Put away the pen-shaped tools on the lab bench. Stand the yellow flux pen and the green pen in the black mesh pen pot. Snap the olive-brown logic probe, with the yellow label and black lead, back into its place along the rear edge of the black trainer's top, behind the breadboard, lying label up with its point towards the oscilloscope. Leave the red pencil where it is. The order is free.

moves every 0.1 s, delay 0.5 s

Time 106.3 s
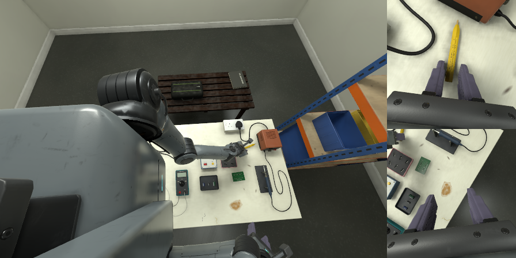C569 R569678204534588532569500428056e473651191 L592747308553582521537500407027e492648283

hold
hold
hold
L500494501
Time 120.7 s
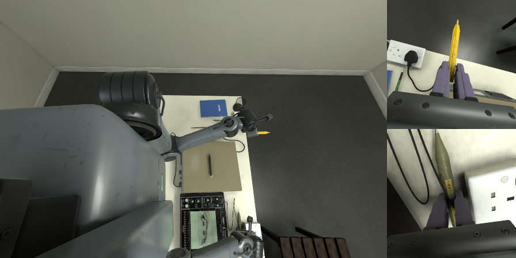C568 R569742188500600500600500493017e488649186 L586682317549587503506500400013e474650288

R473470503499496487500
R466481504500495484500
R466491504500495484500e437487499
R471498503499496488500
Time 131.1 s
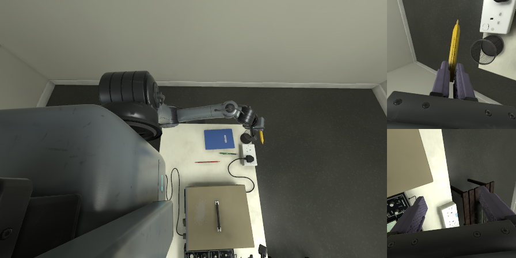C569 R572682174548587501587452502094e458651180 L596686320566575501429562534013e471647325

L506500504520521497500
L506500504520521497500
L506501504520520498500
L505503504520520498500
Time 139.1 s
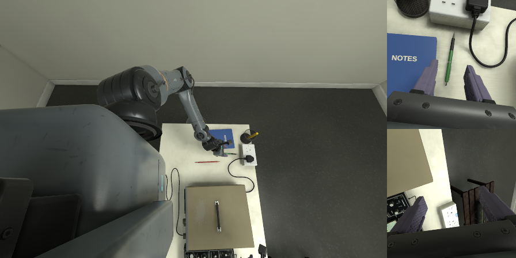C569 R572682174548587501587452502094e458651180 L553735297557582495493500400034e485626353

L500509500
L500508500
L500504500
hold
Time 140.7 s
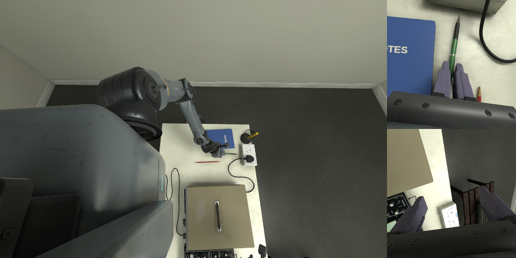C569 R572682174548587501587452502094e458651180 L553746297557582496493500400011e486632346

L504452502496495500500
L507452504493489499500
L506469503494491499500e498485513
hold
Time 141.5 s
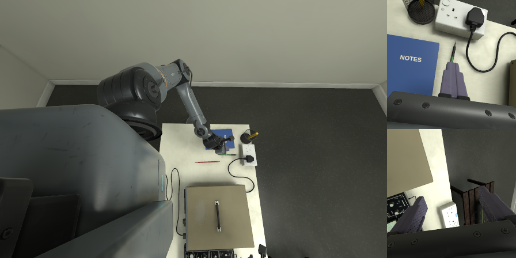C569 R572682174548587501587452502094e458651180 L555718299558582496503493400000e483618361

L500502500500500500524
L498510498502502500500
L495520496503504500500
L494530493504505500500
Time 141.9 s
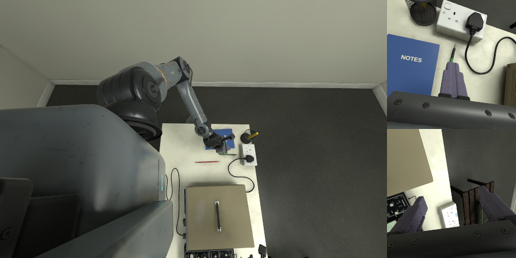C569 R572682174548587501587452502094e458651180 L555718299558582496504492400000e484618361

L494536493505505500500
L495535494503504500500
L497531497502502500500
L499525500
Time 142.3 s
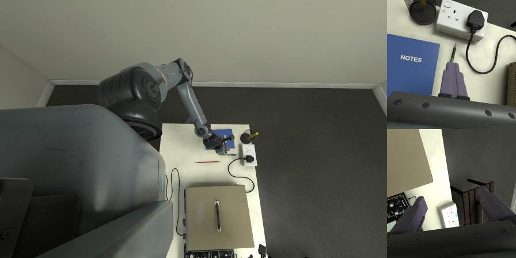C569 R572682174548587501587452502094e458651180 L554723298558582496501495400009e484621358

L499519500
L500513500
L500510500
L500509500
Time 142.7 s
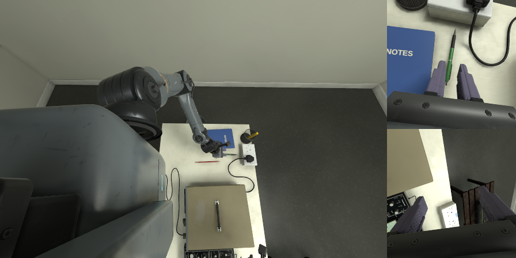C569 R572682174548587501587452502094e458651180 L552739296558582497495500400024e486629350

L500508500
L500505500
hold
hold
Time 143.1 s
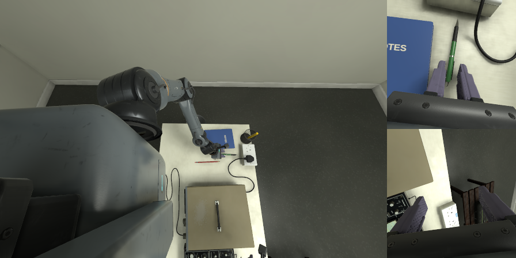C569 R572682174548587501587452502094e458651180 L552744296558582497495500400024e486632346

L500501500500500500476
hold
hold
hold
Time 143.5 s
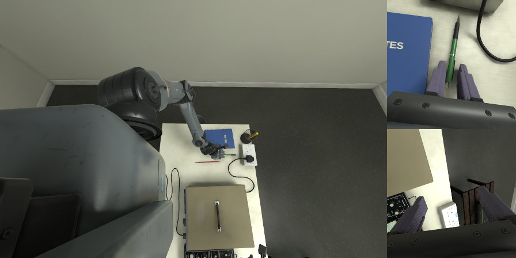C569 R572682174548587501587452502094e458651180 L552746295558582497495500400024e486633344

hold
hold
L500499500
L500490500
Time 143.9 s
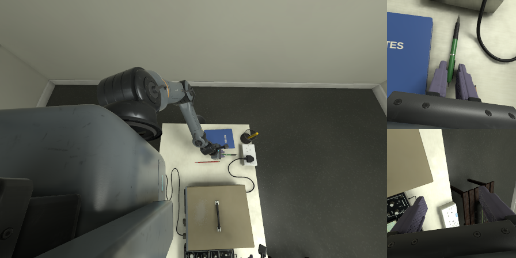C569 R572682174548587501587452502094e458651180 L552746295558582497495500400011e486633344

L501478500
L501465501
L501456501
L503451503497496500500
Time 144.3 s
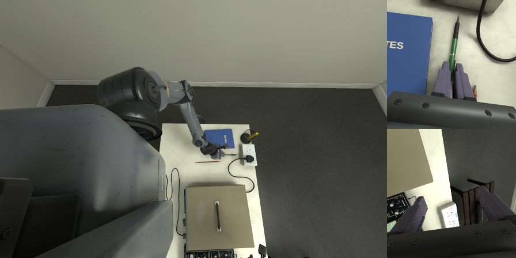C569 R572682174548587501587452502094e458651180 L552746295558582497495500400011e486633345

L507452504493490500500
L511461507489483499500
L513471509486478498500
L514481510484477498500
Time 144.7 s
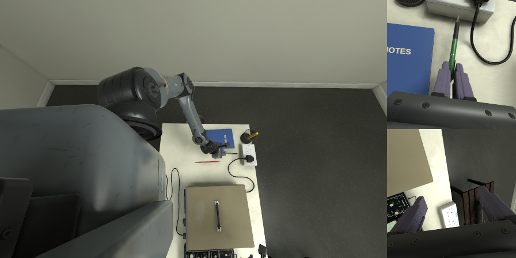C569 R572682174548587501587452502094e458651180 L552732296558582497496500400011e485626353

L514487510484477498500
L515489510485476498500
L514491509485476498500
L515491509484477497500
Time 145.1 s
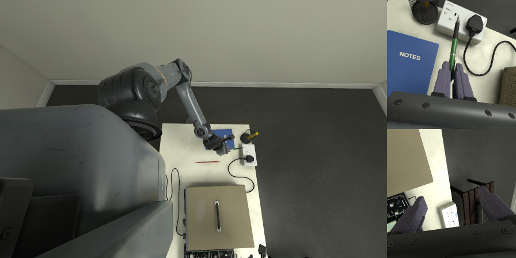C569 R572682174548587501587452502094e458651180 L556714298559581499519484403011e482619361

L514490511484477497500
L514490511483477497500
L514490510483477497500
L514490510484477497500e499501499
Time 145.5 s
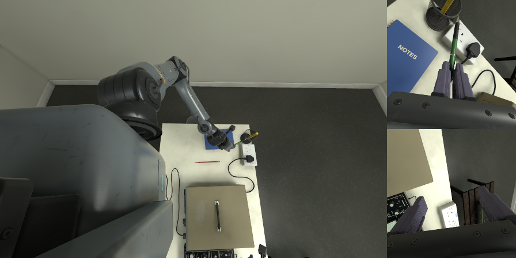C569 R572682174548587501587452502094e458651180 L563709303561579501551462423011e480619361

L515490510484477497500
L515490510483477497500
L514491510483478497500
L514491510483478496500
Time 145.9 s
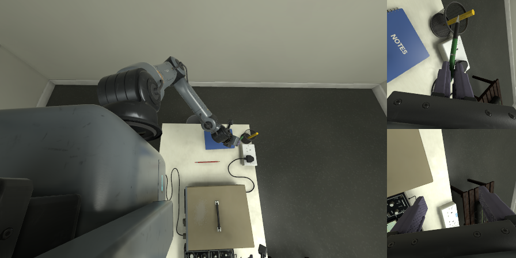C569 R572682174548587501587452502094e458651180 L569705307564577503570444457011e477619361

L515490510482478495500
L514490510482478496500
L514489510483478496500
L514490510483478495500
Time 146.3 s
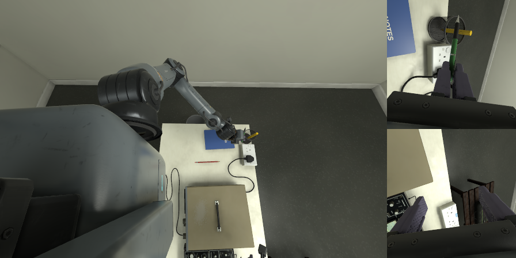C569 R572682174548587501587452502094e458651180 L575701312565576506576435498011e476621360

L514490510482478495500
L514490510482479495500
L514490510482479495500
L514490510482479495500
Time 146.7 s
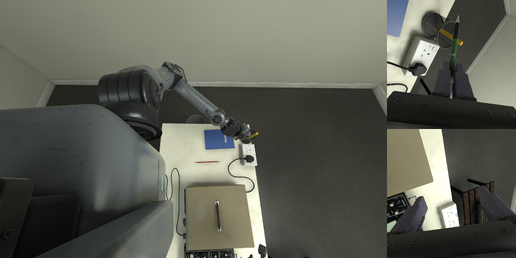C569 R572682174548587501587452502094e458651180 L582696316567573509565436541011e474624358

L514490510482479495500
L514490510482479494500
L514490510482479494500
L514491510481479494500e502512485
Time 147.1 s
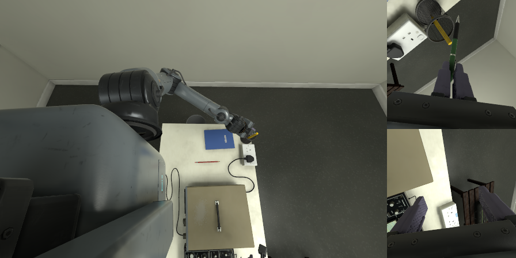C569 R572682174548587501587452502094e458651180 L588692320569571511541448575011e473628354

L514492510482480494500
L513496510483481494500
L511502508485484495500
L507509505492491497500
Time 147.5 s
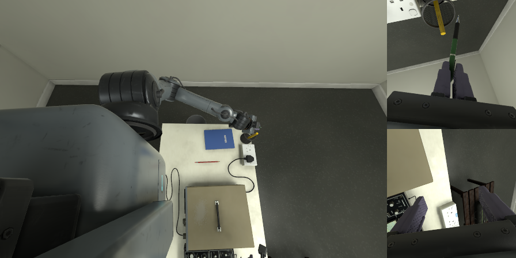C569 R572682174548587501587452502094e458651180 L595688325571569514510471595011e472634347

L503513502498497499500
L500510500
L499503500500500500500
hold
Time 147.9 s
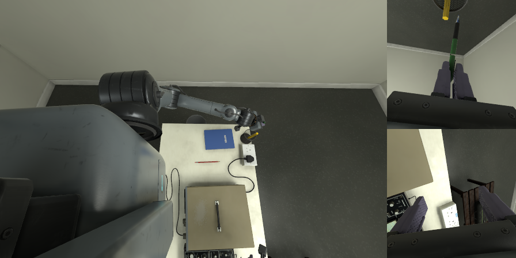C569 R572682174548587501587452502094e458651180 L600686329572567516480497598011e473639340

L500500500
L500502500
L499511500
L498521500500499500500
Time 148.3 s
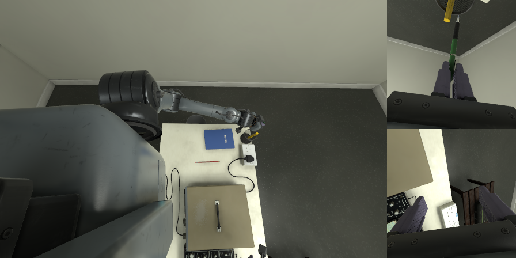C569 R572682174548587501587452502094e458651180 L601690329572567517478500597011e473640338

L498528499
L498531499
L498533499
L498533500
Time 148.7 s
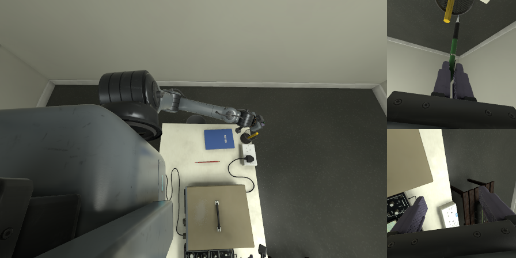C569 R572682174548587501587452502094e458651180 L601692329572567517478500597011e473640338

L499528499
L499522499
L499517500
L499513500
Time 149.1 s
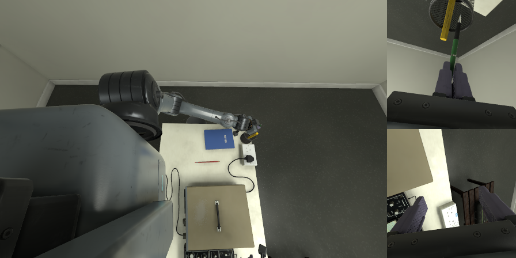C569 R572682174548587501587452502094e458651180 L600705329572567517477500597008e475642334

L499510500
L499509500
L500506500
hold
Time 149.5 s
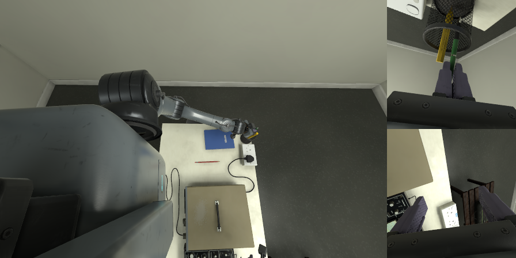C569 R572682174548587501587452502094e458651180 L599716329572567517477500597008e477644330

hold
hold
L500500500499500500510
hold
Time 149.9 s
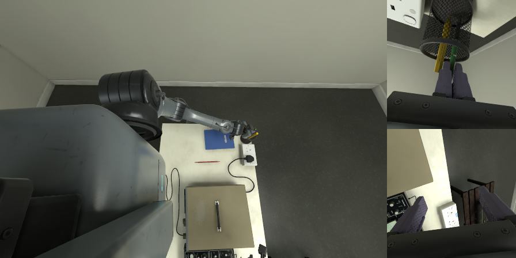C569 R572682174548587501587452502094e458651180 L599720329572567517477500597008e478644329

hold
hold
hold
hold
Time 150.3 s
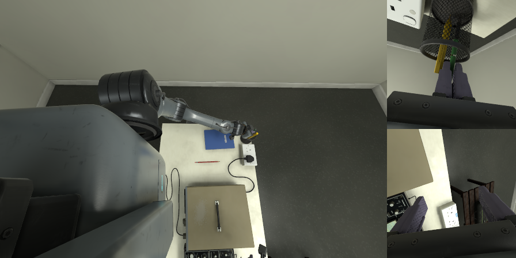C569 R572682174548587501587452502094e458651180 L599720329572567517477500597008e478644329

L497494499
L492485498
L487476498e482495515
L483470497
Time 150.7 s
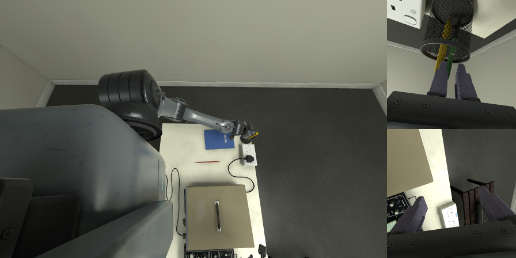C569 R572682174548587501587452502094e458651180 L599720329572567517477501597018e478644329

L480466495500500500540
L475466493500500500540
L470466493500500500540
L466465493500500499540
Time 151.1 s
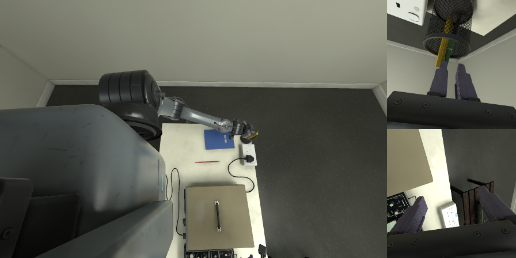C569 R572682174548587501587452502094e458651180 L595712328572567517477500597018e473643333

L463465492500501499540
L462465491500500500540
L464466491500500500540e472480517
L467469492500500500536e476479516
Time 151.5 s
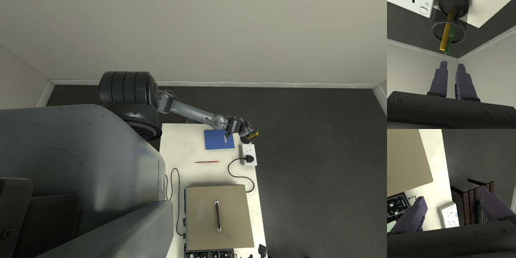C569 R572682174548587501587452502094e458651180 L585698326572567517477501597018e461639340

L473475494
L481482495
L490490497
L496496499
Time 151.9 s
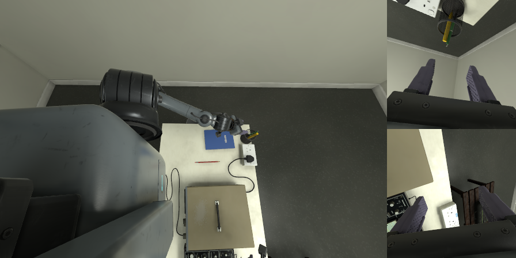C569 R572682174548588501587452502094e458651180 L568683322572567516477501597058e446631347

hold
hold
hold
hold
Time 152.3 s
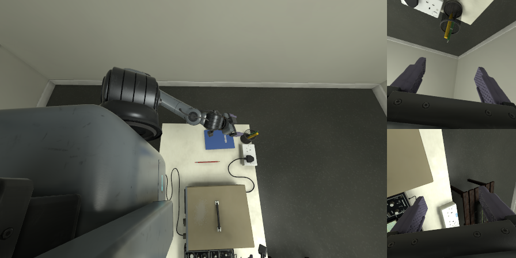C569 R572682174548587501587452502094e458651180 L559674320572567516477501597094e440626351

hold
hold
hold
hold
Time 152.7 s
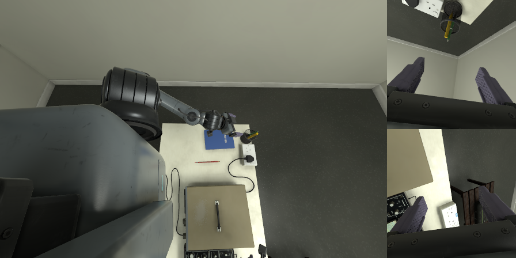C569 R572682174548587501587452502094e458651180 L559674320572567517477501597094e440626351

hold
hold
hold
hold
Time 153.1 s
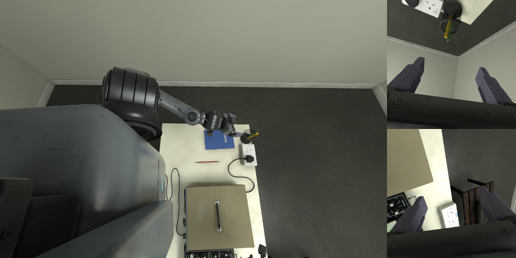C569 R572682174548587501587452502094e458651180 L559674320572567517477501597094e440626351

hold
hold
hold
hold
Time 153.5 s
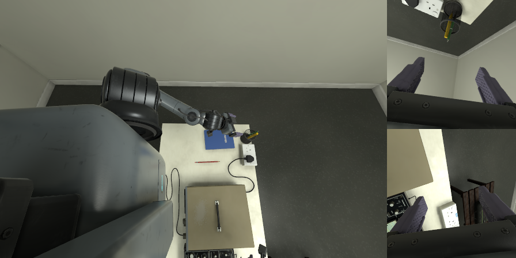C569 R572682174548587501587452502094e458651180 L559674320572567517477501597094e440626351

hold
hold
hold
hold
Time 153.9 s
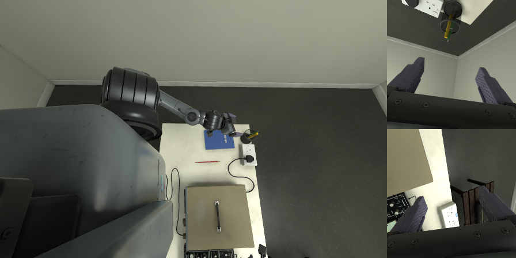C569 R572682174548587501587452502094e458651180 L559674320572567517477501597094e440626351

done
